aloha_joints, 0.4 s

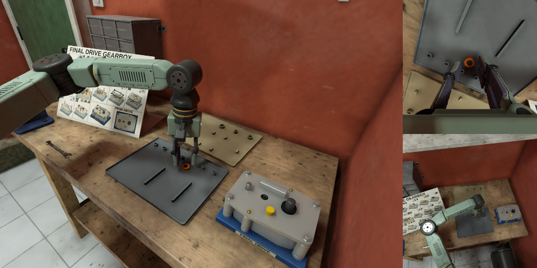R joints -20 100 83 101 78 94 76, 653 -263 42, -1 0 -100, -38 92 0, 36. Torso joints 615. Base. Camera 250 -512 432, 76 37 -54, 46 -89 4
[-0.347, 1.752, 1.456, 1.758, 1.364, 1.649, 1.320, 0.30, 0.615, 0.000, 0.000, 0.000]

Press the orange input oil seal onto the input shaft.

[-0.348, 1.734, 1.478, 1.771, 1.386, 1.628, 1.314, 0.30, 0.615, 0.000, 0.000, 0.000]
